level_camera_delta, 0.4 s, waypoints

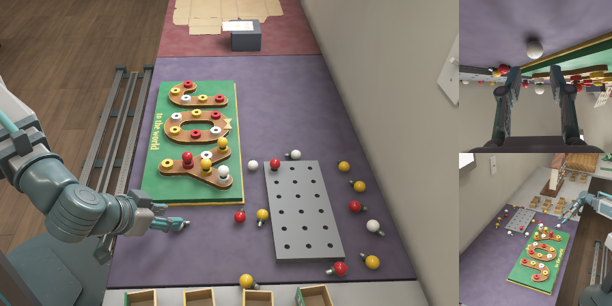R -130 636 481, 49 71 51, -72 0 70, 39. Base. Camera 1457, 0 69 73, 100 0 0

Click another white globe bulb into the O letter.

R511540510500500500499 B500500500
